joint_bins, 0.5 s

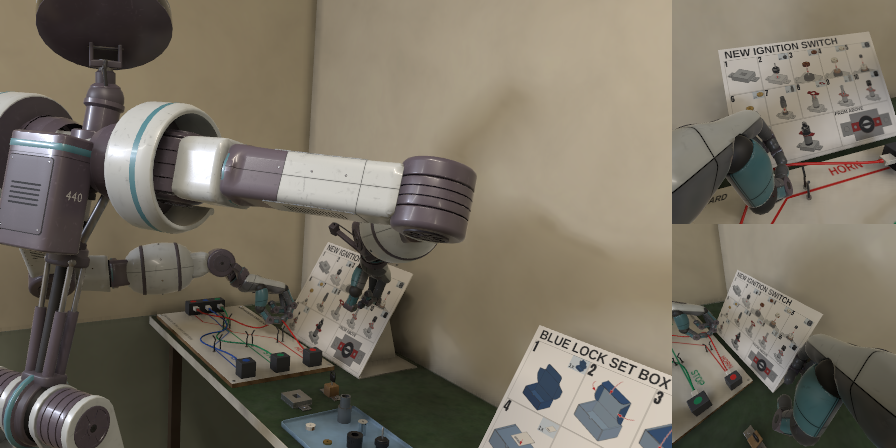R joints 90 96 -97 131 59 -40 62, 482 -391 1005, -3 32 -95, 99 -13 -8, 9, tips 24 37 133, 26 79 135, 9 54 93. L joints 49 27 -53 92 54 -43 19, 696 -75 855, -8 -45 -89, -85 49 -18, 0, tips 25 -48 133, 28 -65 135, 9 -54 82. Torso joints 540. Base. Camera -974 -981 1481, 90 41 -17, 42 -90 6

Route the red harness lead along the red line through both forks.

128 128 128 128 128 128 128 20 128 128 128 128 128 128 128 128 128 129 132 128 136 128 112 138 0 128 128 128 128 128 128 128 127 126 128 128 128 128
